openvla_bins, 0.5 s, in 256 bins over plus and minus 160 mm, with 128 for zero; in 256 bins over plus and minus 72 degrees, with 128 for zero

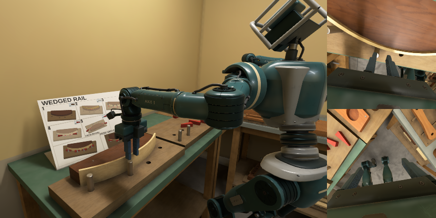R 508 -102 1129, -2 96 26, 94 -7 33, 110. L -112 160 638, -3 96 27, 59 -20 78, 26. Base. Camera 437, 2 -97 -26

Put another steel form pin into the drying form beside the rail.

128 128 128 128 128 128 255 188 100 211 128 128 127 84 128 128 128
